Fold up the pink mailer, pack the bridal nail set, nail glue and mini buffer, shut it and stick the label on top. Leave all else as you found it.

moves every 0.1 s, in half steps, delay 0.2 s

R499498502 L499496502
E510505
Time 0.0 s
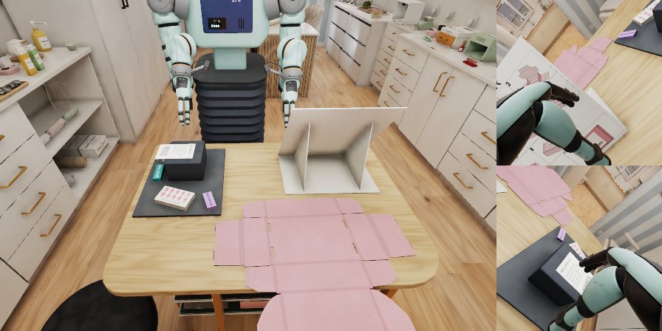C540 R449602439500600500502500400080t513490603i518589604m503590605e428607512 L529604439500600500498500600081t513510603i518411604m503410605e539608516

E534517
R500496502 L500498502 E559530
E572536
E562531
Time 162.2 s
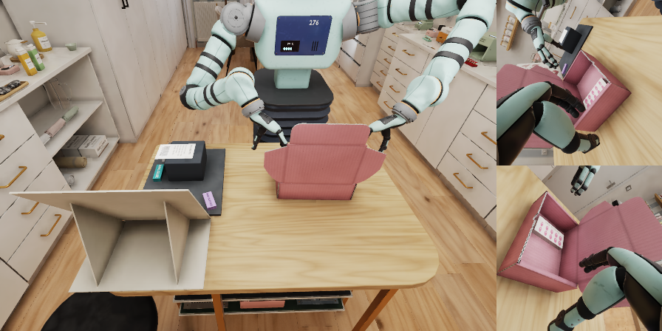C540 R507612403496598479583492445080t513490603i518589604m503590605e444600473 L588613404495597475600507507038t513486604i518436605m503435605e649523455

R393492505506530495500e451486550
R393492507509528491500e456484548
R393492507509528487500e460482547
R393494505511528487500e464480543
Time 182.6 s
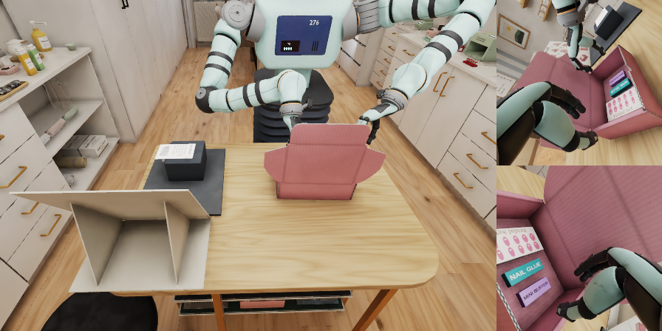C540 R530616403486598488537494407039t513513605i517565606m504564605e458594455 L578603406488595471583525549031t513482604i518438605m503438605e653522459

R481496506494442503500t500502499i500496499m500498499 L449450486490450521500e469516467
R481496506496442502500t501512497i500491498m500495498 L444450475486450519500e452518454
R482496504496442502500t500502500i500498500m500499500e471480508 L439446465483452517500e432518446
R482496504494444503500t500508499i500494499m500497500e459462506 L436444456479452516500e417518443
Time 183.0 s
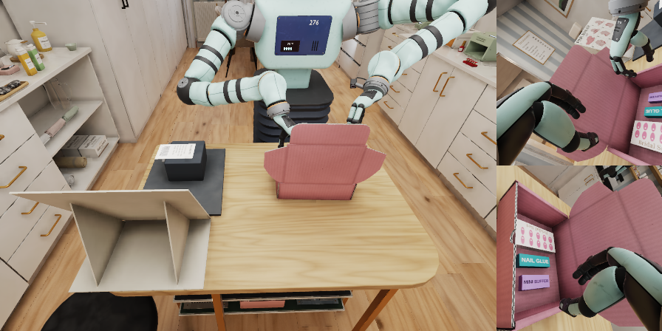C540 R526615404490597478573492432031t513517604i517560605m503561605e445587458 L567592403486591461552540575034t513484604i518438605m503437605e647525452

R482496504494444501500t499495501i500504501m500502501 L434444448475454514500e406518446
R482496504494442501500 L433442444475454514500e394522451
R484500505492446503500t500496501i500503501m500501501 L436448450477456512500e395528459
R488522495484460505500 L460468470483474507500e432518478
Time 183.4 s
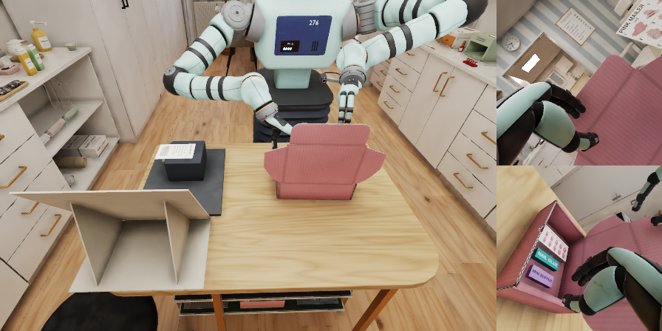C540 R523615404499596471595492471024t513522604i517557605m503559605e437578459 L553580391493582444517557581034t513484604i518438605m503437605e626529441

R495540486478474504500m500499500 L487486491
R501528492486488503500
hold
R502498502498500500500
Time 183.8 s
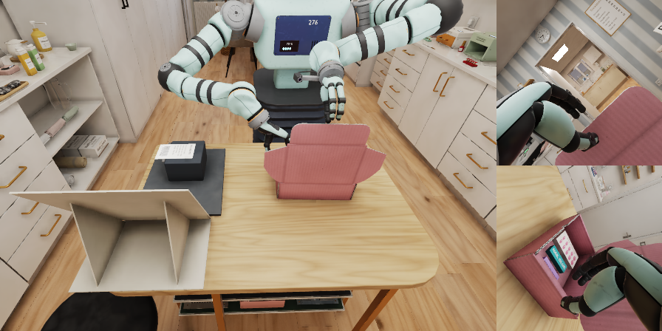C540 R520621402506591460600493498028t513519605i517559606m503560606e436581461 L546574385499577436502564577034t513484604i518438605m503437605e618531438

hold
hold
hold
hold
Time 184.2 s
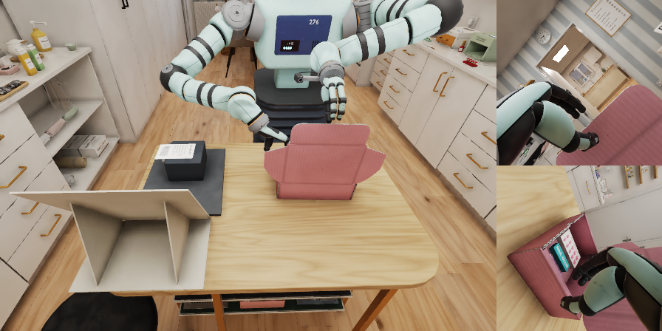C540 R520621402506591459600493499027t513519605i517559606m503559605e436581462 L546575385499576436502564576034t513484604i518438605m503437605e618531438

R506496503 L504496502
R506496503
L504498502
hold
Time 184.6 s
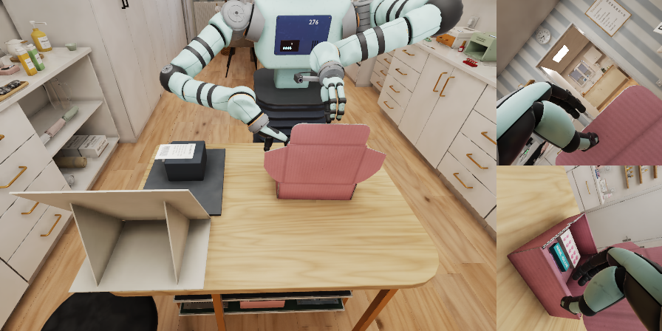C540 R521621402506591459600493499027t513519605i517559606m503559605e437581462 L547574385499576436502564576034t513484604i518438605m503437605e618531438

hold
hold
R504530496482502500500t500501500i500499500 L503510492
R505560490466504501500t500509498i500494498m500497499 L503522484
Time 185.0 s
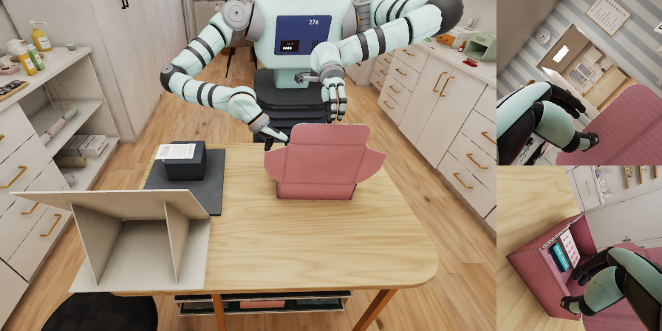C540 R521621402506591459600493499027t513519605i517559606m503559605e437581461 L547575385499576436502564576034t513484604i518438605m503437605e618531438

R503562490464504501500t500503500i500497500m500498500 L503524488502500500500
R501554490468502501500t500504500i500495500m500495500 L502518496
R501538494476502500500t500502501 L502518500504500500500
R502522498486502501500t500503500i500495500m500495500 L502518502
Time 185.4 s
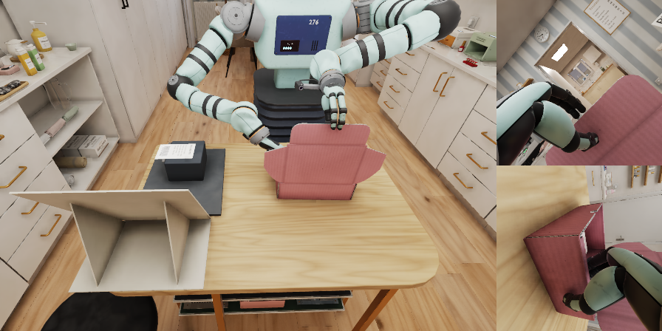C540 R521634398505578438600493498020t513523604i517555605m503557605e440594470 L547580382499577436502564577034t513484604i518438605m503437605e618534438

R502510500494500501500t500504500i500495500m500495500 L502518502502500500500
Rt500505500i500495500m500495500 L502518500504500500500e494506497
Rt500499500i500495500m500495500 L502520498e494506497
Rt500499500i500495500m500495500 L500518498
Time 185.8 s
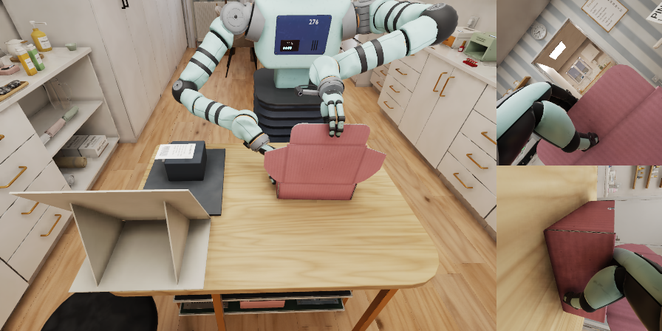C540 R521637398504574433600493498011t513526605i517550605m503551605e441597472 L547585382499579439502561579034t513484604i518438605m503437605e617536437

Ri500495500m500495500 L500508500490500501500
Ri500494500m500495500 L502500504478500500500
Rt501507498i500495498m500498499 L502498504472500500500
Rt502520493i499488494m500495497 L500498504468500501500
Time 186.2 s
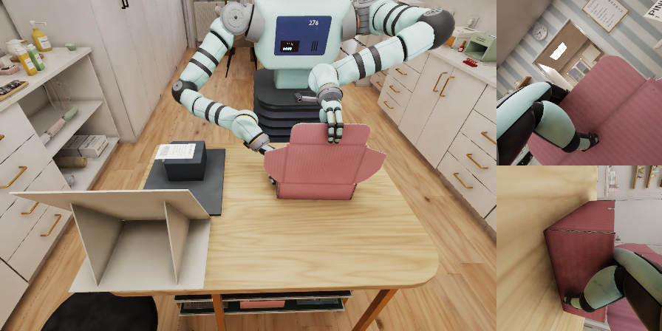C540 R522637398504575434600493498008t513525605i517545606m503546606e441597472 L547587382499574433502567574034t513484604i518438605m503437605e616541437

Rt504531486i498481489m501491494 L499498508460500503500e504572504
Rt504534482i498478487m501489493 L501500510454500502500e507592509
Rt504533483 L501502510452500502500e503590514
L501504510452500500500i500500501m500502500e500586518
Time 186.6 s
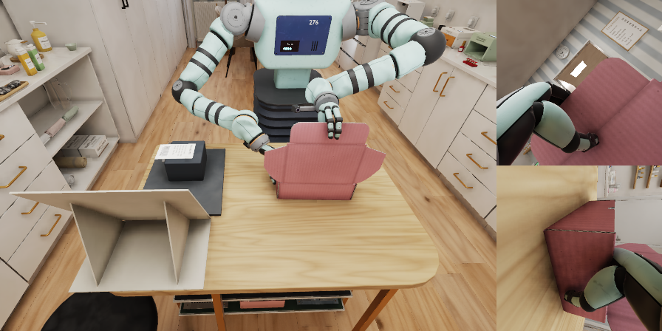C540 R522637397504575434600493498003t513528604i518544605m505545605e441597472 L547587383498552415501586552036t512485604i518437605m503437605e617555438

L501508510454500500500t500499500m500505500e496580520
L501514510460500501500t500499500i500501500e492572521
L501516506474500502500i500502499m500505500
L502518502i500501499m500505500
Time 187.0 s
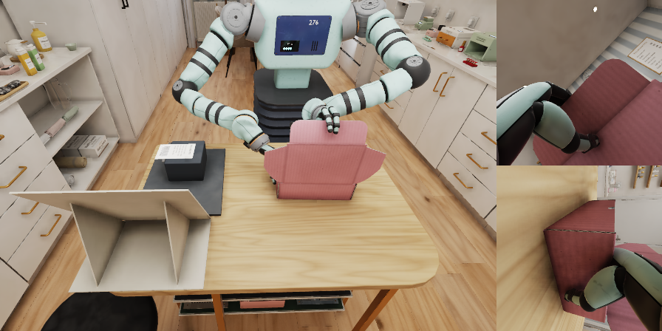C540 R521637398504575434600493498003t513528604i518544605m506545604e441597472 L547587385498522402500598522036t512485604i518432606m503441605e616572442

L502516500i500501500m500505500
L502514500t501495499i500505500m500501499
L502512498500500498500t502480496i500515499m500506498
Rt503526489i498483492m498491496 L502504500t502476494i499518498m500507497
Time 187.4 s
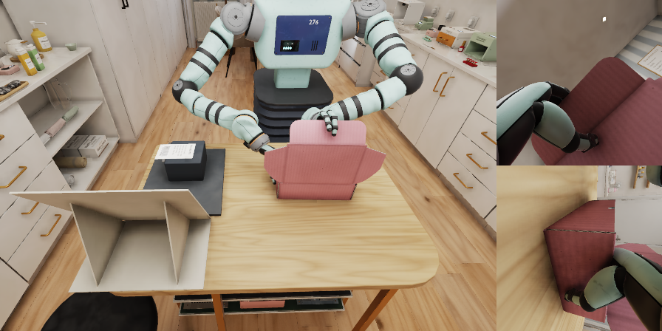C540 R522637398504575433600493498003t513528604i518544605m506545604e441597471 L547589386498517402499598517036t512484604i518429605m503443605e616575443

Rt501509497i499494498m499497499 L503486514504500498500t503473490i499522496m500510496
Rt500499500i500501500m500501500 L504470528508500499500t502484493i499516497m500507497
Rt500499500i500501500 L503460538512500499500t498518505i501500502m500492502
Rt500498500i500502500m501502500 L502450544516500501500t498522505i501492503m500487503
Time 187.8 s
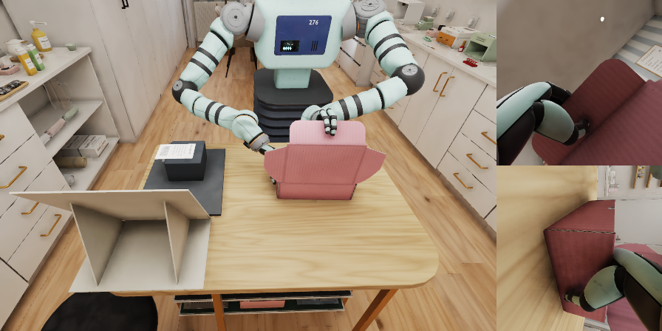C540 R522636398504575434600493498005t513527604i518545606m506546605e441597472 L547588389498521402501598521003t514464600i517447602m503450602e618574443

Rt501498500i500502500m501502500 L502448546522500500500t498526504i501487503m500484503e520480498
Rt500495500i500507500m501506500 L502452544528500498500t499513501m500493501e514482497
Rt500490500i500513500m500512500 L502468528518500500500t500503500i500497500
Rt500492500i500513500m499510500 Lt501497500m500501500
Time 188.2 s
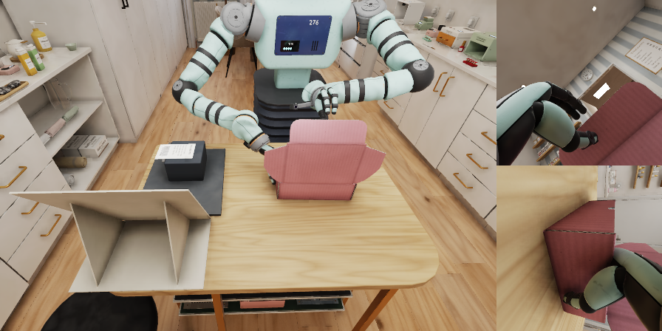C540 R522637398504575434600493498014t513523604i518549605m507550605e441597472 L548577399498540408501592540039t512488605i518436606m503436605e623571443

Rt500496500m499508500
Rm497504500 L500498500500500500500t500498500
R500502502496500500500t500501500
hold
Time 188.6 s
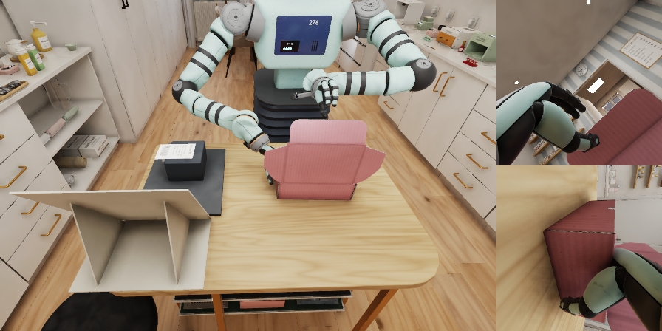C540 R522637397504575434600493498030t513517604i518560605m506560605e441597471 L548577399498541409501591541035t513485605i518437605m503437605e623571443

hold
hold
hold
L500498500
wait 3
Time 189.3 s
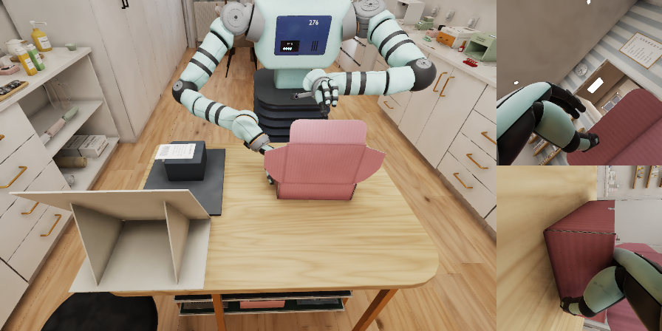C540 R522637397504574433600493498030t513518604i518561606m504560605e441597472 L548577399498541409501591541035t513484604i518437605m503437605e623571443

R497472506518498500500t500498500i500502500m500502500 L536506505513518511500
R497440512540496497500e480434448 L570516508526536520500e616428524
R497418516551498494500 L585518510530540525500e629406541
R492410519555502491500 L587520510532540525500e621404561
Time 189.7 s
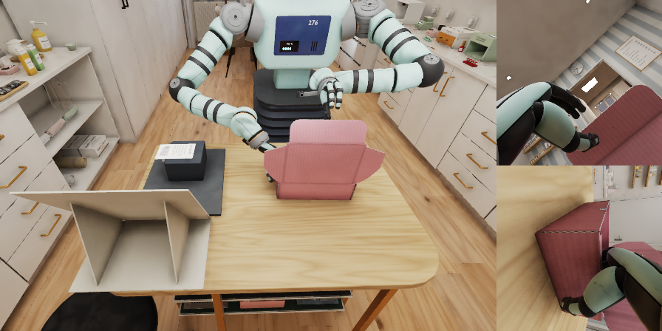C540 R521629399506586450600491498033t513517604i518562606m504562605e439590466 L556580400478550416500586551035t512484604i518437605m503437605e636563445

R480420518553510487500 L584520509532540525500e614424580
R469440511550520482500 L580520507534540527500e600456595
R460458503548528478500 L576522501536536529500e586488600
R454468498546536478500 L575524490536530529500e564510590
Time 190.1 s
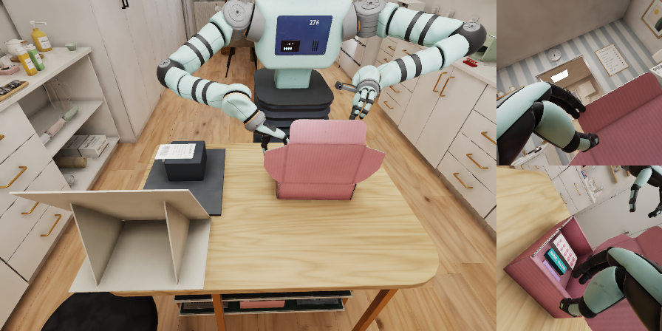C540 R517616403512597480598485486034t513516604i518563606m504562605e434575460 L571584402449559438502573568035t512484604i518437605m503437605e661548462

R452476498544538480500 L574528482538526529500e544536576
R452476496542538478500 L573530474541522532500e530566567
R454476498542536478500 L573532468545514532500e511600555
R454480498542536478500 L569536466545510532500e493608538
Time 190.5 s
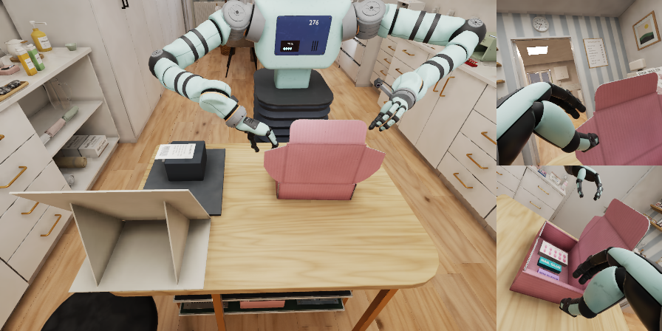C540 R506609403530595511583479449034t513516604i518563606m504562605e428570465 L589592398423558472503547588035t512484604i518437605m503437605e671555480

R460480493540538475500 L548530460543510536500e478574498
R467482487536538473500 L520526452543508536500e469538461
R476486480533538469500 L493522445543506538500e461514436
R484488477529538466500 L479520444539504536500e456508432
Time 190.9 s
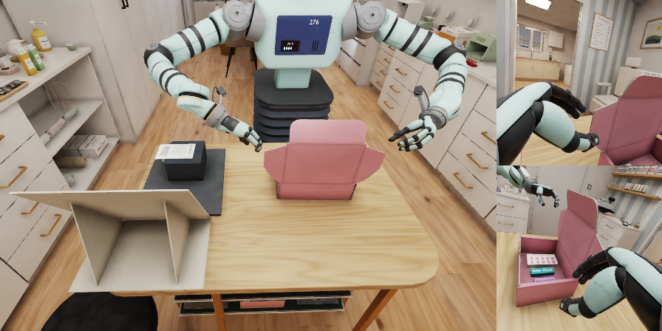C540 R499605402550583525564484425034t513516604i518563606m504562605e424568469 L597598390410543494502519598035t512484604i518437605m503437605e668572480

R494490471525538464500 L483510466522502520500
R501492466523540462500 L493500491
R507492466522540460500
R509492467520540460500
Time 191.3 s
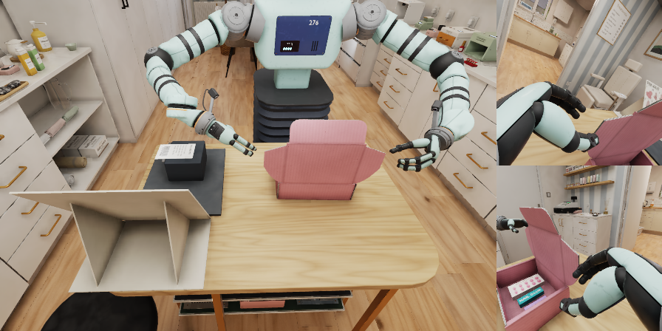C540 R498603394578559521534489407034t513516604i518563606m504562605e424572472 L593601382404527503503500600035t512484604i518437605m503437605e662573471

R511492465520542460500
R511494467517540461500
R506496480510524477500
hold
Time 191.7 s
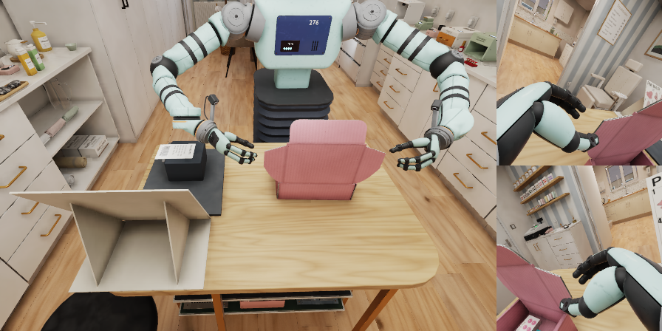C540 R501600385596528500500499400034t513516604i518563606m504562605e426580474 L594600382404527502502500600035t512484604i518437605m503437605e662573471

R502496502
hold
hold
hold
R522496498t500505500i500494500m500495500 L480496500t500495500i500506500m500506500
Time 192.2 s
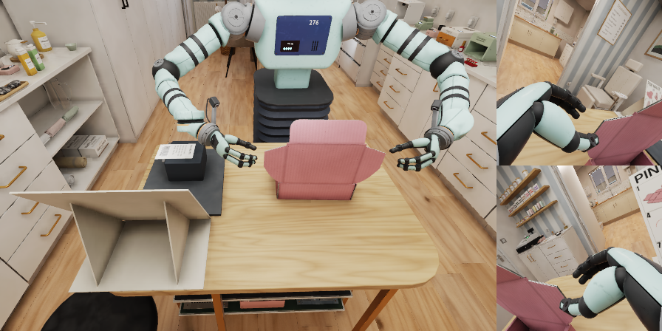C540 R501600384596527499499500400034t513516604i518563606m504562605e427581474 L594600382404527502502500600035t512484604i518437605m503437605e662573471

R545496496m500490500 L458496498t500490500i500510500m500510500e488494479
R551498494t500505500i500494500m500496500 L450498498t501491499i500506499m500503499e484490475
R547498494t500504500i500494500m500495500 L452498500t500499500i500502500m500501500e484492477
R526496498t500504500i500494500m500495500 L472496502t500497500i500504500m500504500
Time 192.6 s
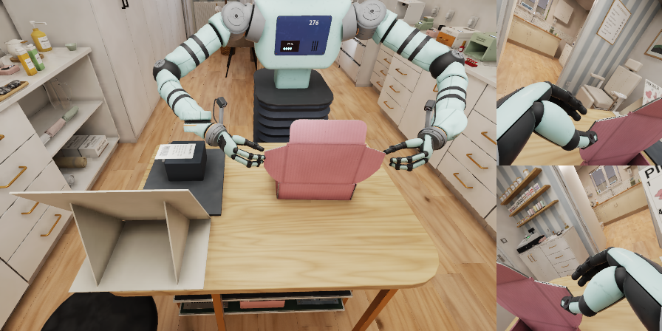C540 R509600383596527499499500400023t513520604i518557606m504556605e429580469 L586600381404527502502500600020t513477604i518444605m503444605e660572468

R508496503t500504500i500494500m500495500 L492496503m500504500
Rt500504500i500494500m500495500 Lt500496500i500505500m500505500
Rt500504500i500494500m500495500 Lt500496500i500506500m500505500
Rt500504500i500494500m500495500 Lt500496500i500506500
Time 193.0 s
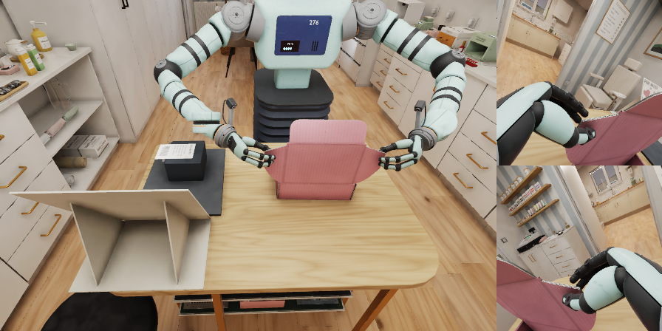C540 R512600383596527499499500400014t513524604i518551606m504551605e430579467 L582600381404527502502500600015t513475604i518448605m503447605e659571466

Rt500505500i500493500m500495500 Lt500496500i500506500m500505500
Rt500505500m500495500 Lt500496500i500506500m500505500
Rt500505500m500495500 Lt500496500i500505500m500505500
Rt500505500 Lt500495500m500505500
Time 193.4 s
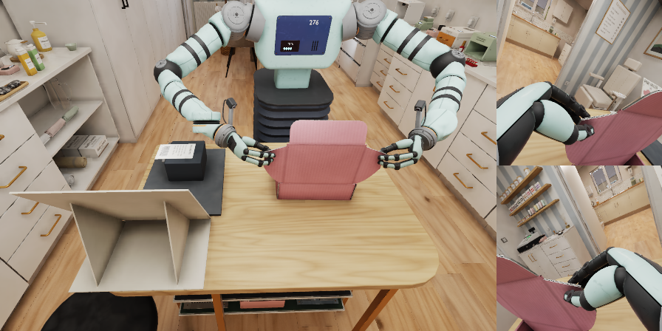C540 R512600383596527499499500400003t513529605i518544606m504545605e430579467 L582600381404527502502500600005t513471604i518454606m503452605e659571466

Rt501512496i499491496m500497498 Lt500498500i499503499m500501500
Rt503524488i498482491m500493495 Lt501486494i498511495m501504497
Rt504533480i497476486m501490493 Lt503474487i498519490m501507495
Rt504532481i497477487 Lt505467480i498524486m501510493
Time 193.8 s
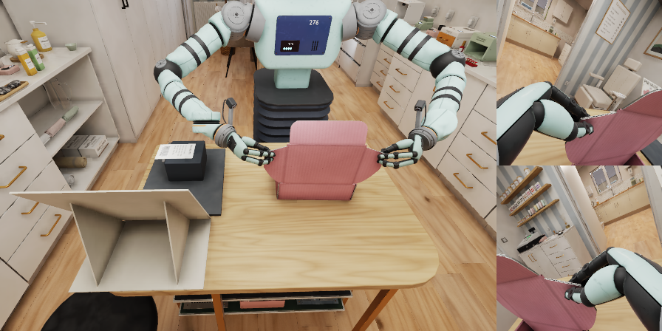C540 R512600383596527499499500400000t513532605i518542605m503543605e430579467 L582600381404527502502500600000t513469605i517457606m503456605e659571466

Ri497476486m502490494 Lt505468481m500509495
Li498524487m500509495
Lt504469482
hold
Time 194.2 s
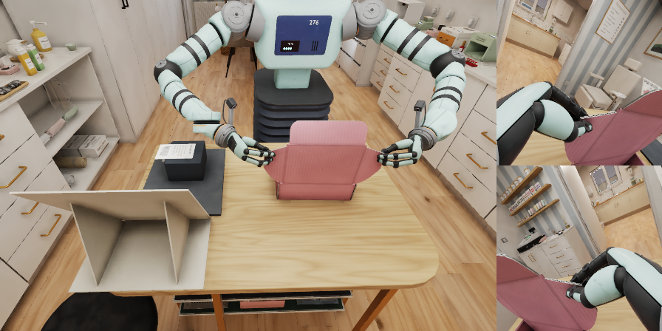C540 R512600383596527499499499400000t513533604i518542605m503542604e430579467 L582600381404527502502500600000t513466604i518457605m504457604e659571466

R500498502500504500500 L500496502500498500500
R502496504500514500500 L500496504500486500500
R503496508500526500500 L499496508500472500500
R503496510500532500500 L499496510500468500500
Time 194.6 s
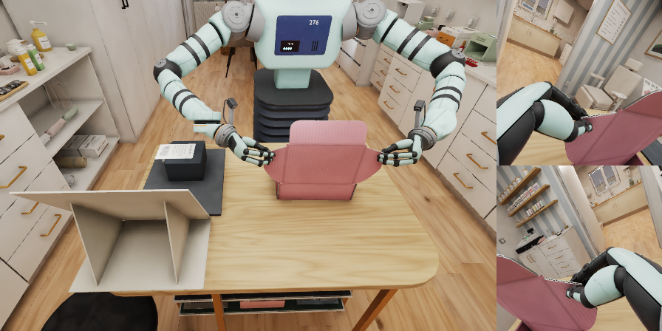C540 R512600383596527494494500400000t513533604i518542605m503542604e429576467 L582600381404528498497500600000t513467604i518458606m507457604e659571467

R501496510500532500500e496436474 L497498512500468500500m497510494
R501498510500534500500e506464478 L497498510500468502500e500536522
R503498510500534500500e510480481 L497498510500466502500e492554527
R503496512500536500500e514494481 L495498514500464500500e481568530
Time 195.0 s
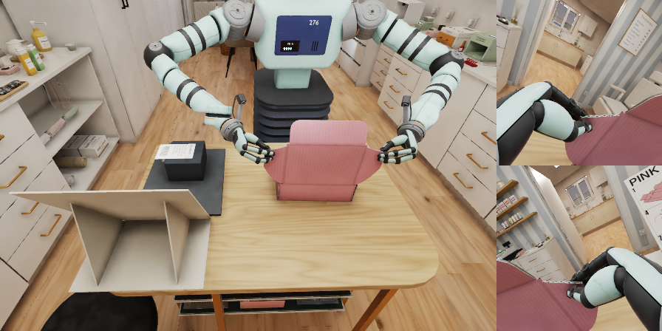C540 R512600384590527467466499406000t513533604i518542605m503543605e427563462 L582600382408527471470500595000t513467604i518458605m507456604e662575472

R505498514500540500500m501488493e520506480 L495496516500460500500e467584533
R507500517500540500500 L492498517498458500500e451598536
R509498517500540500500 L493498515498460500500t506469482m497512494e433600536
R509498515500536500500 L493498513500464500500e425590534
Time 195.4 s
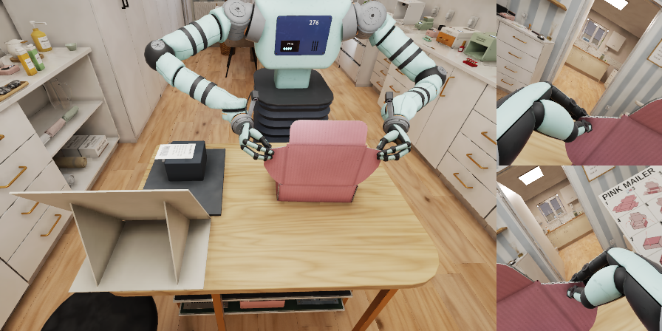C540 R512600386579527445443500418000t512533603i518542605m505544605e430563459 L582600384419528448446500584000t513467604i518458605m507456604e655592480

R509496511500530500500 L493496513500468500500e423576529
R509498511500528500500 L493496513498472500500e419568527
R509498513500528500500 L491498513498472500500i497523487m500511493e416562525
R515496517498528500500t506530483m498486492 L486498517498470500500e416550521
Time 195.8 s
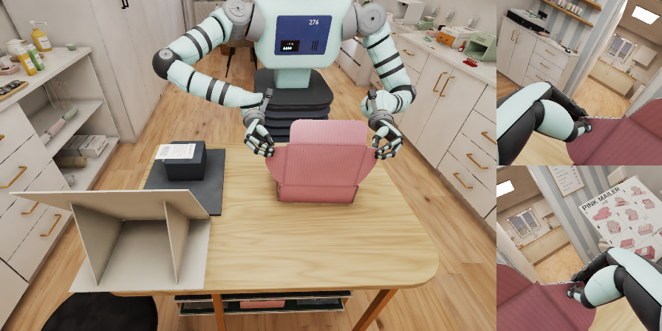C540 R513600388563527428425500434000t512533603i518542605m506544605e437569454 L581600387434528431428500569000t512467604i518458605m504456605e640609487

R518496520498528500500 L482496521498472500500
R522496520500524500500 L480496520498476502500
R523498516500518500500 L479496516500480502500
R517498510500510500500 L483496511500488500500
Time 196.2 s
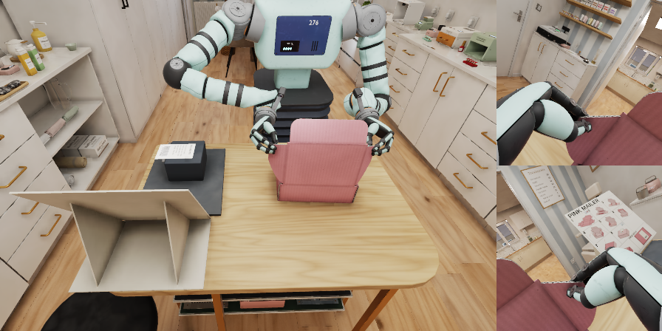C540 R516600391548527416413500450000t513534603i518542605m505544605e446574449 L579600390449528419415500553000t513466604i518458606m505456605e624618492

hold
hold
hold
R514494505498504500500t504525487i497479489m499489494 L486496505498498500500t505474487i497520490m499509496
